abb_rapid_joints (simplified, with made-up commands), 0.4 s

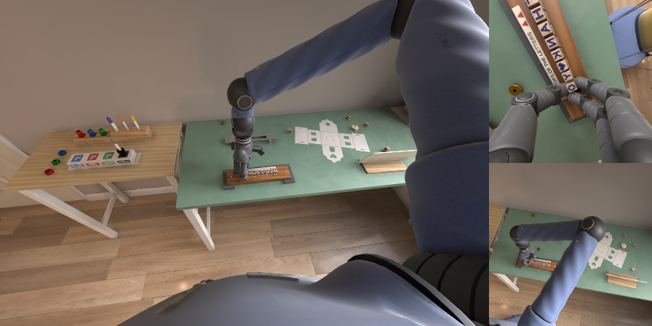R joints 105 26 -120 122 -64 3 30, 589 -74 844, -6 0 -100, -88 48 5, 3, tips 0 -14 176, 15 16 178, -15 6 176. Torso joints 673. Base. Camera 132 -15 1483, 62 -8 -78, -14 -99 0
MoveAbsJ [105.1,25.9,-120.0,121.5,-63.6,3.3,30.5], v10, fine, tool0;
g_MoveTo 2.6;
Set_thumb [0.0,-14.3,176.1];
Set_index [15.2,15.9,177.8];
Set_middle [-15.2,5.7,176.1];
Set_torso [673.3];
Set_base [0.0,0.0,0.0];

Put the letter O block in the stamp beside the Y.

MoveAbsJ [105.0,26.3,-119.9,121.8,-63.2,3.1,30.3], v10, fine, tool0;
g_MoveTo 8.0;
Set_thumb [0.0,-17.8,176.4];
Set_index [15.2,19.2,178.1];
Set_middle [-15.2,9.2,176.1];
